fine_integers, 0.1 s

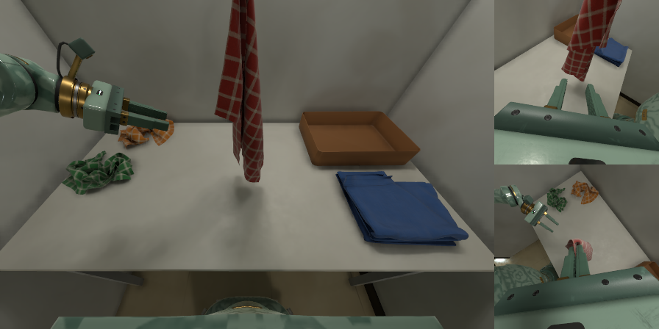R 530 -17 593, 20 54 -82, 94 -35 0, 2. L 477 195 336, 33 -78 -53, -92 -39 1, 36. Base. Head 0 49. Camera 152 0 552, 66 0 -75, 0 -100 0
53016,-1717,59295,-22215,-15475,-6973,192,47660,19510,33626,19742,-12946,10842,3597,0,0,0,-13,8503

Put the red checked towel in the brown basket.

53013,-1716,59304,-22200,-15486,-6973,101,47743,18848,34462,19354,-13214,10807,3597,2,4,0,-11,8504
